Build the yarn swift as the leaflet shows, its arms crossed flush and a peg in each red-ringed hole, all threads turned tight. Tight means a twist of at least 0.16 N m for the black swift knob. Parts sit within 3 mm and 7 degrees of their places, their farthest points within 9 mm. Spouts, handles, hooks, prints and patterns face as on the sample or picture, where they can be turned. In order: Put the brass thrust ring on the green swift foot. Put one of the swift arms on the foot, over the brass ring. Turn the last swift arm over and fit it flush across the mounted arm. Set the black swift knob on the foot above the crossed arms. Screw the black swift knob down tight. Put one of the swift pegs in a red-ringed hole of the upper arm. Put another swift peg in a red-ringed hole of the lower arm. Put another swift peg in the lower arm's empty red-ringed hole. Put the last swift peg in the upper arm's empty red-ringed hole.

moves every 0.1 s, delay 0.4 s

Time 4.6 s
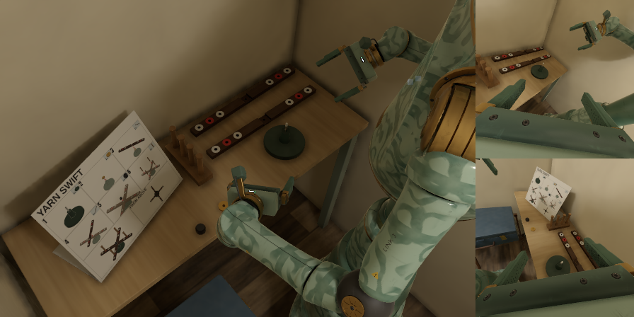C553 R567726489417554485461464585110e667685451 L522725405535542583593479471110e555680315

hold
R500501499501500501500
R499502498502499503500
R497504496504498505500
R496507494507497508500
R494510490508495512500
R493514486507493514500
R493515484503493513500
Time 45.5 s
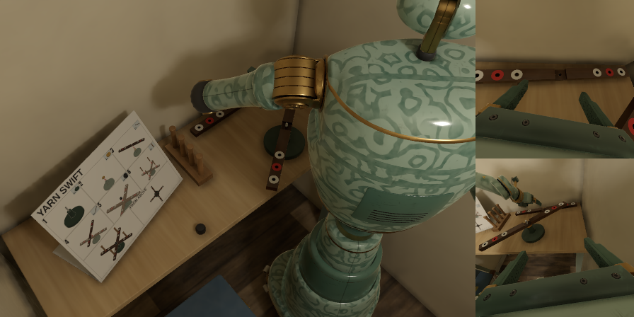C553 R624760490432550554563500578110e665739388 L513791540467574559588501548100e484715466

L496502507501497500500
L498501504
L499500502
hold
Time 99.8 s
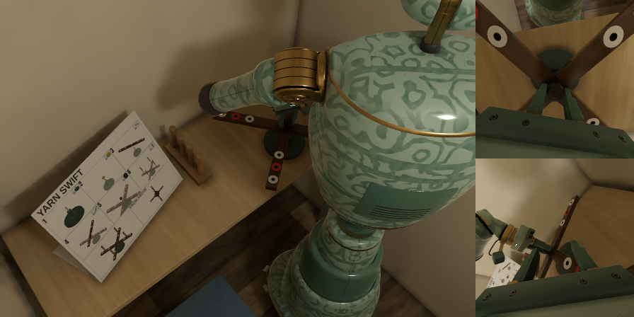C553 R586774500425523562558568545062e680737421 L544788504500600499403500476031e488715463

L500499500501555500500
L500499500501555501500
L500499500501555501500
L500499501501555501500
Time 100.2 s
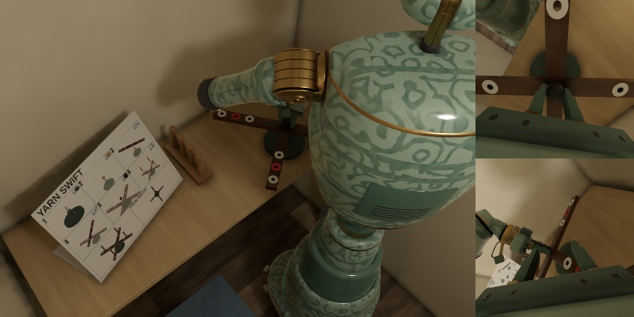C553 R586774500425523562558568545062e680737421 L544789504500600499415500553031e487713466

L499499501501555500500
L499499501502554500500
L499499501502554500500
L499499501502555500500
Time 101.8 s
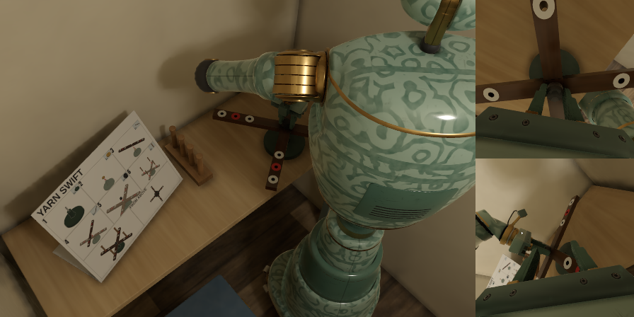C553 R586774500425523562558567545062e680737421 L544789504500600500577500437031e486704474

hold
hold
L501499501501499500510
L501499501501497500509
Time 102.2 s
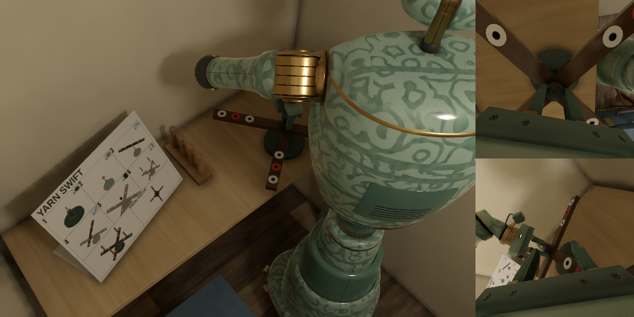C553 R586774500425523562558568545062e680737421 L544789504500600499529499404031e486703475

L500500501501487500500
L500501500500475500500
L500500499500461499500
L500499499500451499500
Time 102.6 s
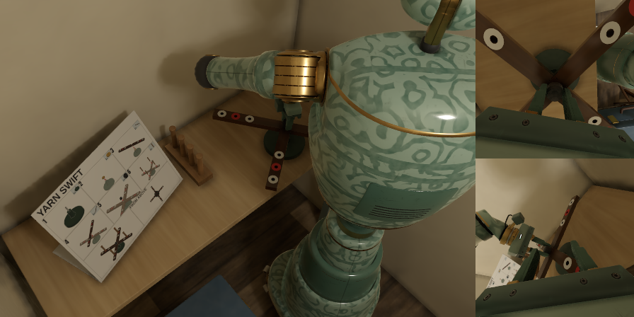C553 R586774500425523562558568545062e680737421 L544789504500600500527500404035e486703475

L500500499499447500500
L500500500499445500500
L500500500500445500500
L500499500500446500500
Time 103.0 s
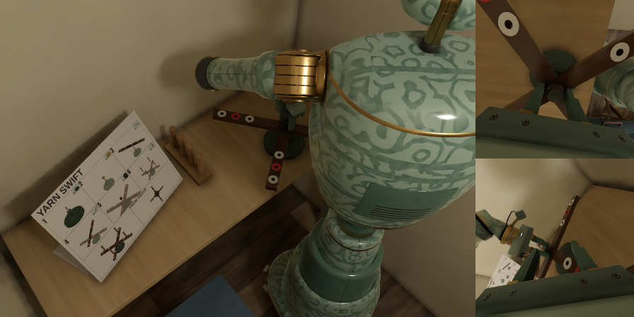C553 R586774500425523562558568545062e680737421 L544789504500600500559500419040e486704474

L500499499499446500500
L500500499499446500500
L500500500500445500500
L500500500500446500500
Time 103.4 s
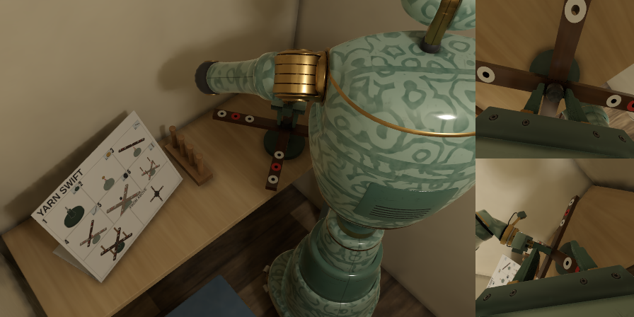C553 R586774500425523562558568545062e680737421 L544789504500600501599500486040e486706472

L501499500500446499500
L500500499499446500500
L500500500499446500500
L500500500500445500500
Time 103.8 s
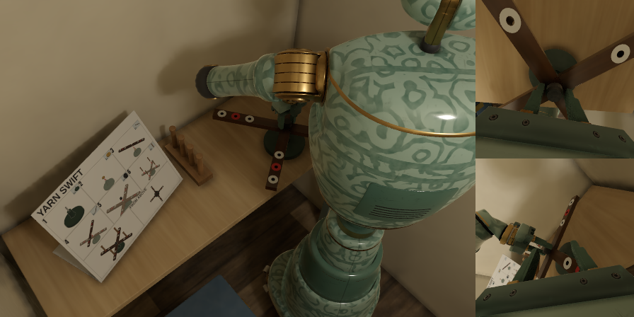C553 R586774500425523562558568545062e680737421 L544789504499600500578500563040e486708471

L500500500500446500500
L501499500500446499500
L501500500499446499500
L500500499499446500500
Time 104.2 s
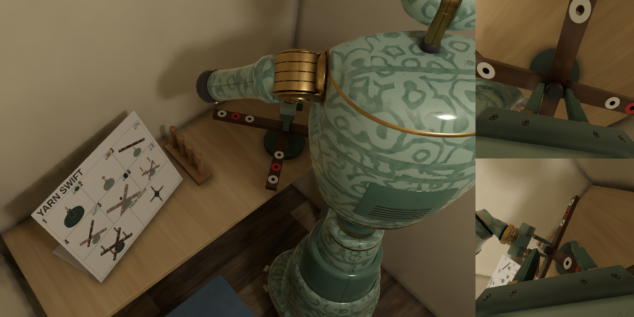C553 R586774500425523562558568545062e680737421 L544789504500600500509500600040e487710469

L500500499499445500500
L500499500500445500500
L500500500500446500500
L500500500500447499500
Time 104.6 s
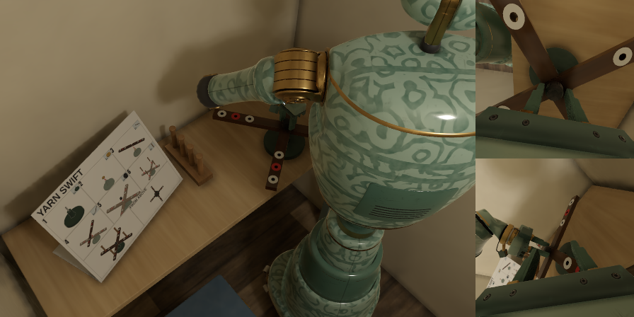C553 R586774500425523562558568545062e680737421 L544789504500600500434500575040e487712467

L500500500499456499500
L500499500499467500500
L500499500500482500500
hold
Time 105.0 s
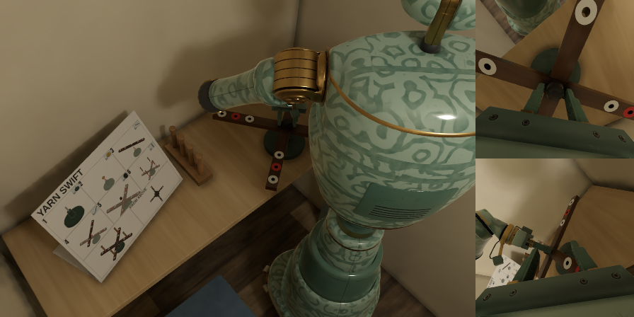C553 R586774500425523562558568545062e680737421 L544789504500600500400500503040e488715464

L500500500
hold
L500500500500500500460
hold
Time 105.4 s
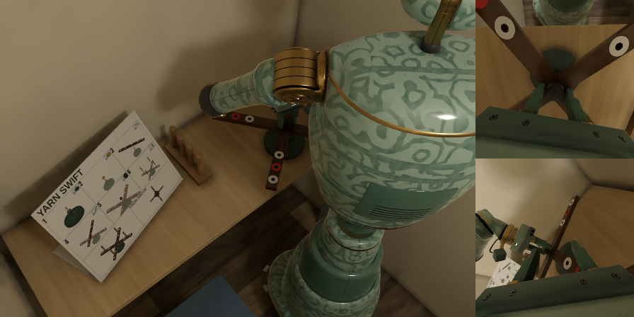C553 R586774500425523562558568545062e680737421 L544789504500600499411500455040e488716463

hold
hold
hold
hold
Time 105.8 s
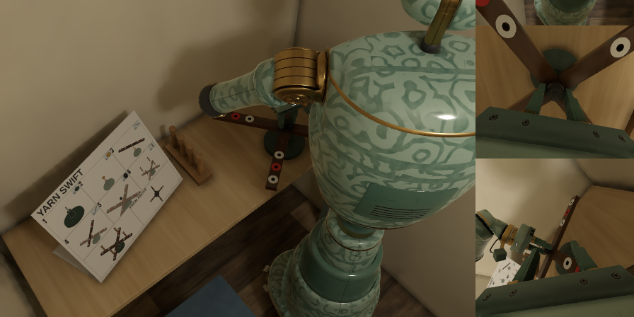C553 R586774500425523562558568545062e680737421 L544789504500600500411500454031e488716462

L501499500500502500500
L501499500500513500500
L501499500500525500500
L501499500501539500500
L501499500501549500500
L500499500501553501500
L500499500501554501500
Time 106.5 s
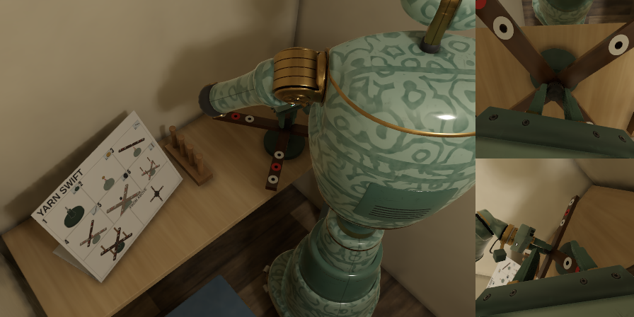C553 R586774500425523562558568545062e680737421 L544789504500600499408500461030e488716463

L500499500501554501500
L500499500501555501500
L499499500501554501500
L499499500501554501500
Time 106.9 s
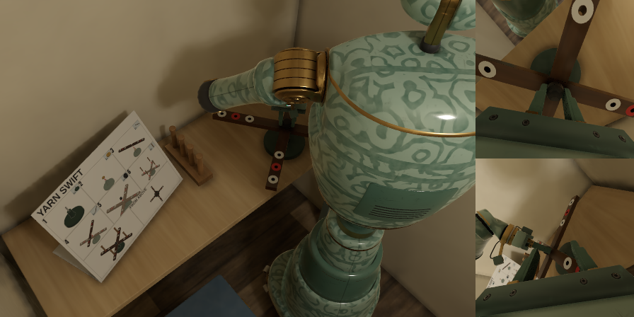C553 R586774500425523562558568545062e680737421 L544789504500600499404500527030e488714465

L499499500501555501500
L499499501501555500500
L499499501502554500500
L499499501502554500500
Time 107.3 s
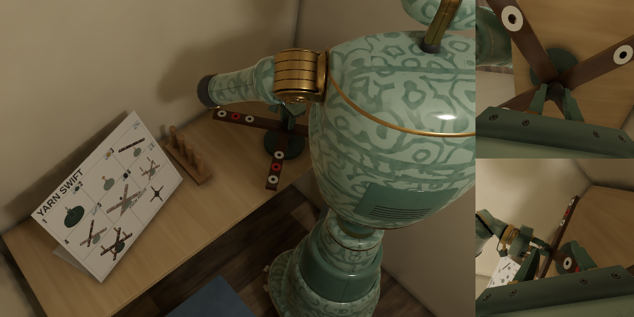C553 R586774500425523562558568545062e680737421 L544789504500600499453501588030e487712467

L499499501502554501500
L499499502502554501500
L499499502501555500500
L499499502501554500500
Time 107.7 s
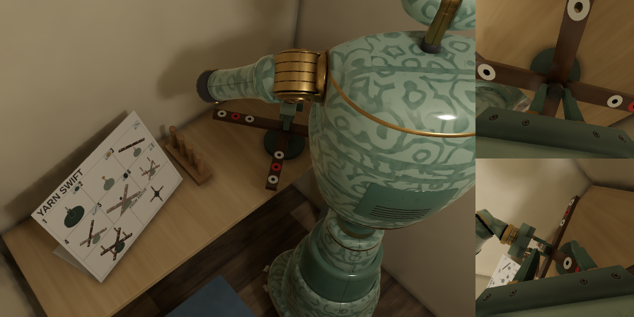C553 R586774500425523562558568545062e680737421 L544789504500600499532501595030e487709469

L500499502501554500500
L500499502501554500500
L500499502502554499500
L500499502502555499500
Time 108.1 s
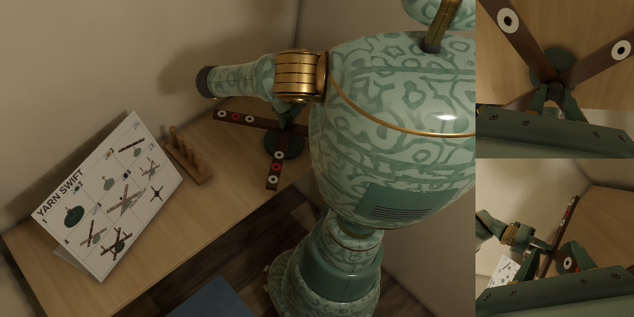C553 R586774500425523562558568545062e680737421 L544789503500600499591501542030e486707471

L500499502501554500500
L501499502501553500500
L501499502501545500500
L501499502501533500500
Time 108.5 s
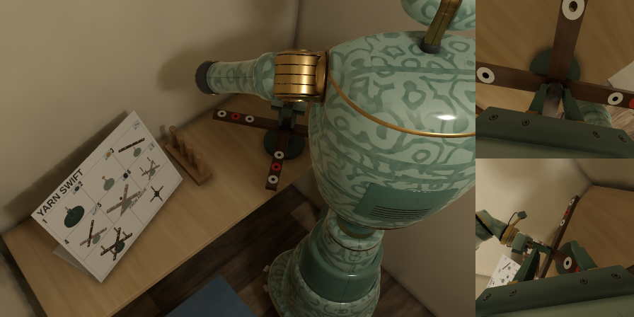C553 R586774500425523562558568545062e680737421 L544789503500600500593500464030e486705473

L501499501501518500500
hold
L501499501501501500500
hold
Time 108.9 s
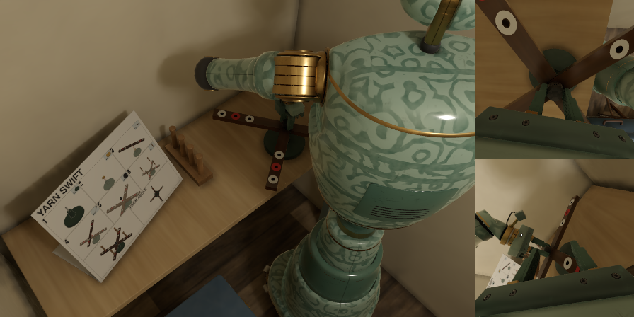C553 R586774500425523562558567545062e680737421 L544789504500600500543499410030e486703475

L501499501501500500510
hold
L501500501501497500500
L500501500500487500500
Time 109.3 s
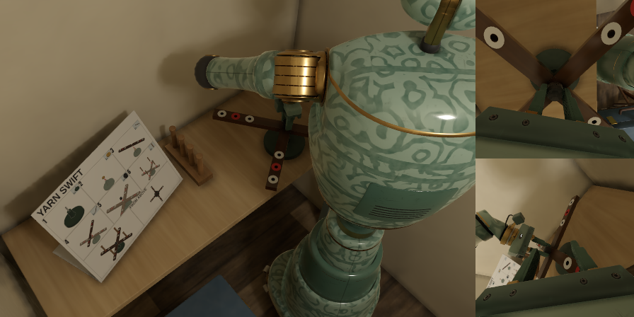C553 R586774500425523562558568545062e680737421 L544789504500600499528499404030e486703475

L500500499500475500500
L500499499500461500500
L500499500500452500500
L500500500499448499500
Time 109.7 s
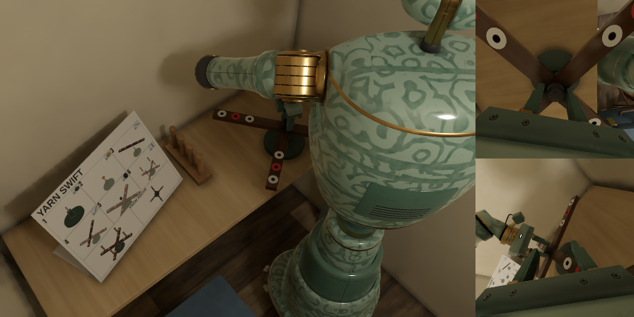C553 R586774500425523562558568545062e680737421 L544789504500600500532500405040e486703475

L501500500499447499500
L500500499499446500500
L500500500500446500500
L500500500500446500500
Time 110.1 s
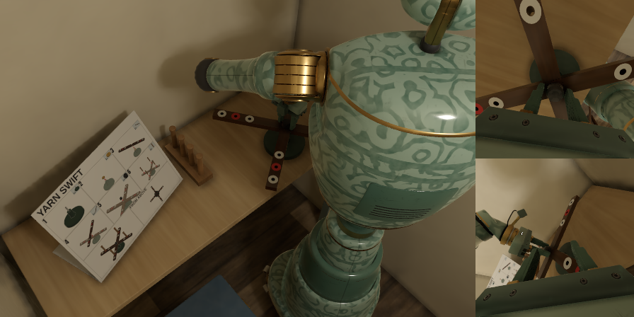C553 R586774500425523562558568545062e680737421 L544789504500600500580500440040e486704474

L500500499499446500500
L500499500499446500500
L500500500500447500500
L500500500500447500500
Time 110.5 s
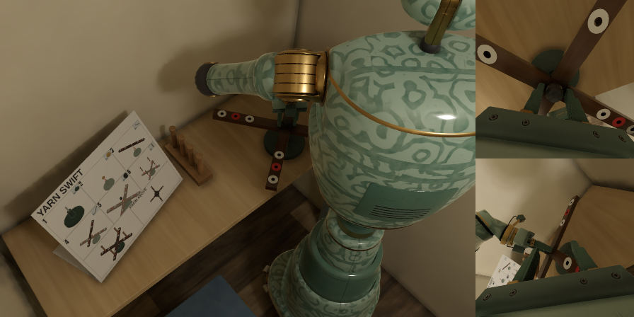C553 R586774500425523562558568545062e680737421 L544789504500600501599500516040e486706472

L500500499499446500500
L500499500499446500500
L500500500500447500500
L500500500500447500500
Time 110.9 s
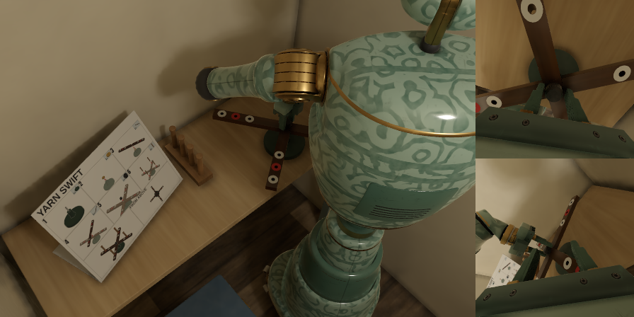C553 R586774500425523562558568545062e680737421 L544789504500600500557500582040e486708470

L501499500500446499500
L501500499499446499500
L500500499499446500500
L500500500499446500500
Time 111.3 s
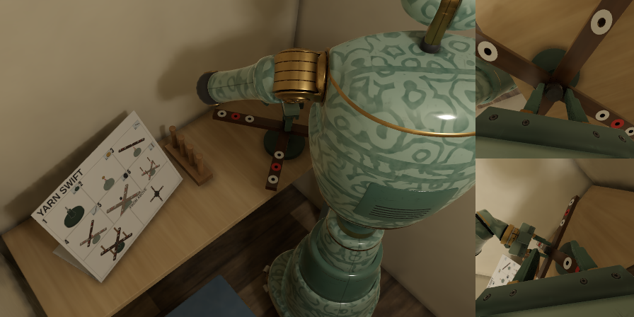C553 R586774500425523562558568545062e680737421 L544789504499600500481500598040e487711468

L500499500500447500500
L500500500500447500500
L500500500500448500500
L500500499499456499500
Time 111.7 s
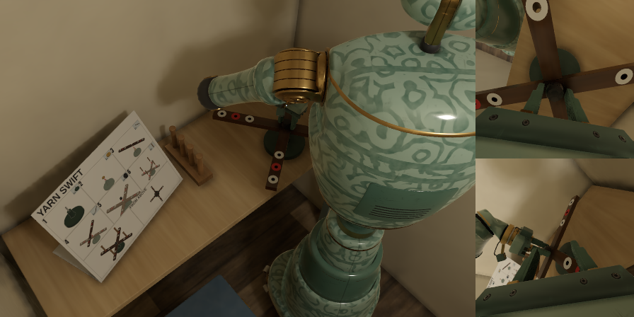C553 R586774500425523562558568545062e680737421 L544789504500600499416500554040e487713466

L500499500500468499500
L500499500500482500500
hold
hold
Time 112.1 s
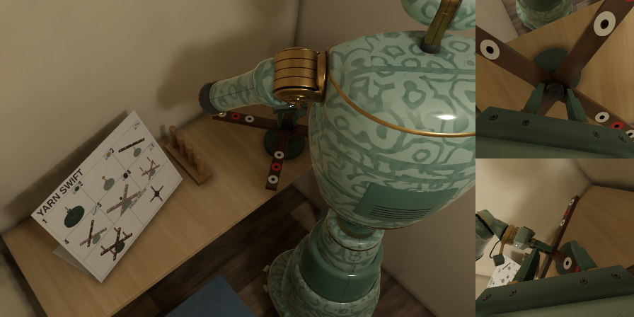C553 R586774500425523562558568545062e680737421 L544789504500600500402500480040e488715464

L500500500500500500500
hold
L500500500500500500460
hold
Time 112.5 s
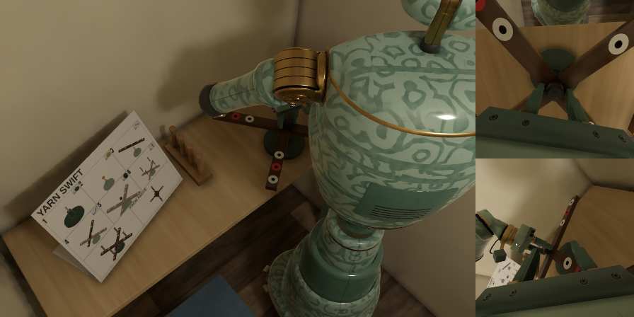C553 R586774500425523562558568545062e680737421 L544789504500600500409500459040e488716463

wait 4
L501500500500502500500
L501500500500512500500
L501500500500525500500
L501500500501539500500
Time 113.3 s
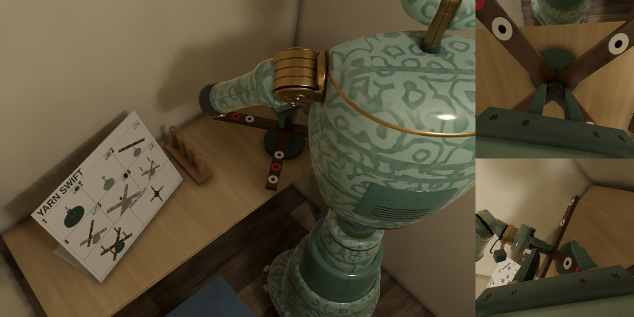C553 R586774500425523562558568545062e680737421 L544789504500600499409500458030e488716463

L501500499501549500500
L500500499501553500500
L500500499500554501500
L500500500501554501500
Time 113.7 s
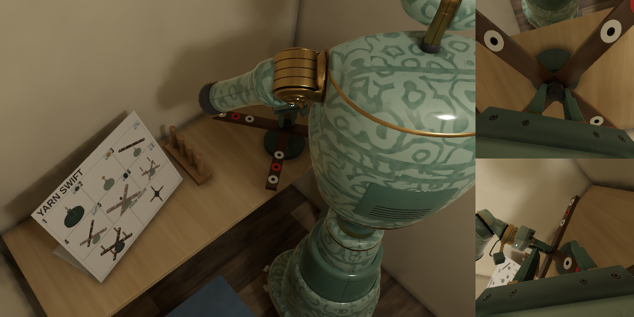C553 R586774500425523562558568545062e680737421 L544789504500600499401500483030e488716463

L500500500501554501500
L499500500501553501500
L499499500501554501500
L499499500502554501500
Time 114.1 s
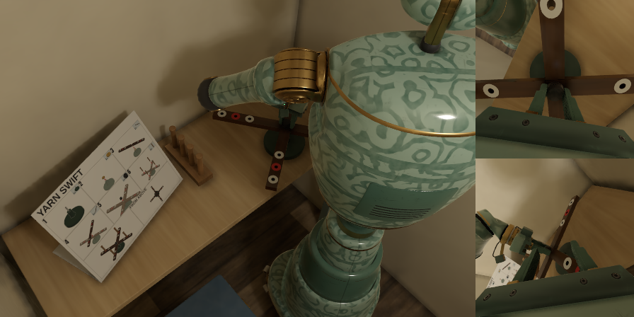C553 R586774500425523562558568545062e680737421 L544789504500600499419501558030e487713466

L499499501502554501500
L499499501502553501500
L499499501502553500500
L499499501502554500500
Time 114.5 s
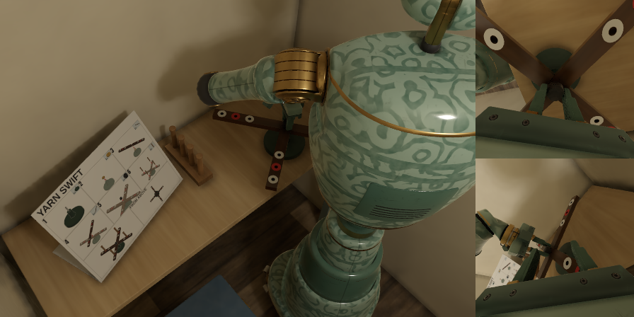C553 R586774500425523562558568545062e680737421 L545789504500600499485501599030e487711468

L499499502502554500500
L499499502501554500500
L499499502501554500500
L500499502501554499500
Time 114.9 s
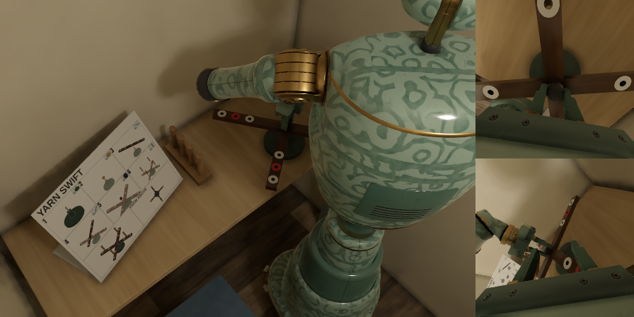C553 R586774500425523562558568545062e680737421 L544789504499600499560501580030e487709470

L500499502501553499500
L500499502501554499500
L500499502501554499500
L501499502501554499500
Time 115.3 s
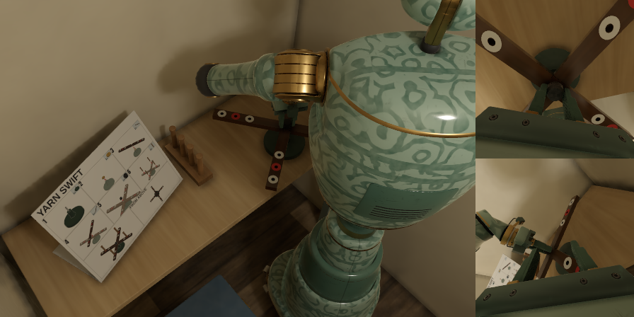C553 R586774500425523562558568545062e680737421 L544789503499600500599501512030e486707472

L501499502501552499500
L501499502501543500500
L501499502501532500500
L501499501501518500500
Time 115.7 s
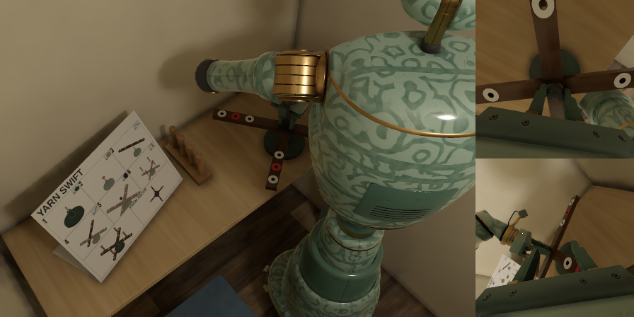C553 R586774500425523562558568545062e680737421 L544789504500600500577500436030e486705474

hold
hold
L501499501501500499510
L501500501501498499500
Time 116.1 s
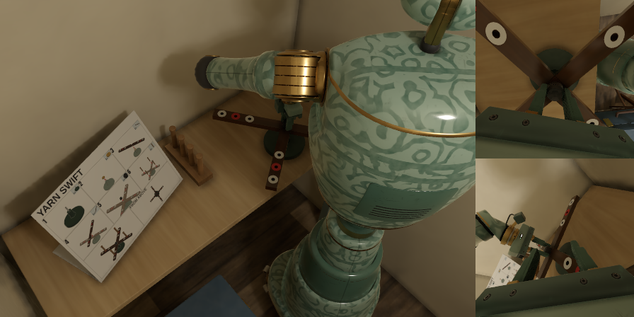C553 R586774500425523562558568545062e680737421 L544789504500600500530500405030e486703475

L501500500500488500500
L501500500500476500500
L500500500500462500500
L500500500500452500500
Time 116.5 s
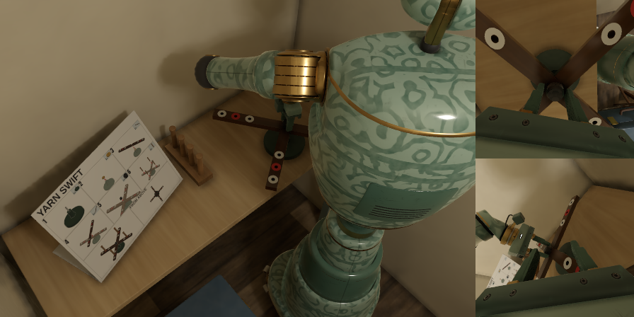C553 R586774500425523562558568545062e680737421 L544789504501600500528500404040e486703475

L500500500499449500500
L500499500499448500500
L500500499500447500500
L500500499500447500500
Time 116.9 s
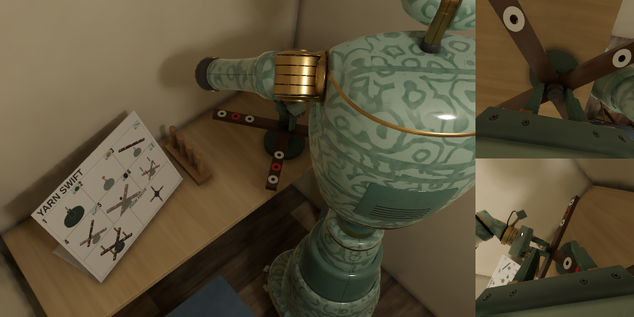C553 R586774500425523562558568545062e680737421 L544789504500600500566500425040e486704474

L500500500500447500500
L500499500500448500500
L500499500500448499500
L500500500499448499500
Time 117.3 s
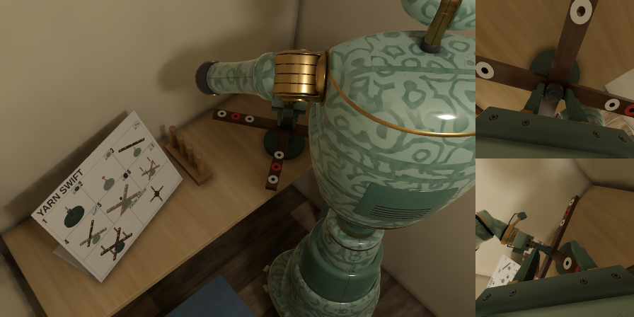C553 R586774500425523562558568545062e680737421 L544789504500600500600500493040e486706473

L500500500499448500500
L500500499499447500500
L500500500500447500500
L500500500500448500500
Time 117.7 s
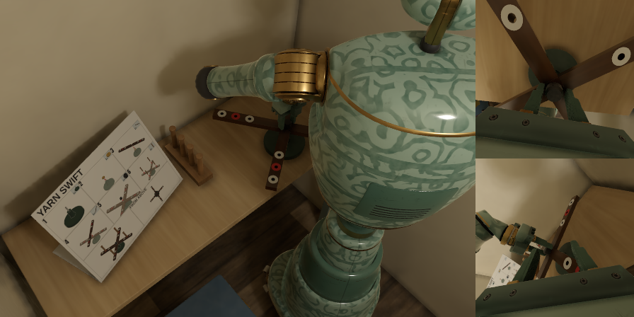C553 R586774500425523562558568545062e680737421 L544789504500600501576500565040e486708471

L500499499499447500500
L500499500499448500500
L501500500500448500500
L501500500500447500500
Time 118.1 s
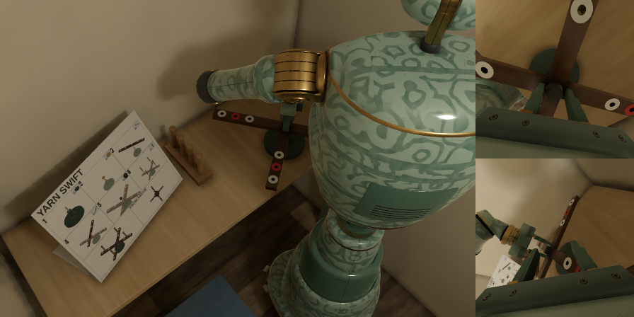C553 R586774500425523562558568545062e680737421 L544789504500600500507500600040e487710469

L500500499500447499500
L500500500500448499500
L500500500499448500500
L500499500499449500500
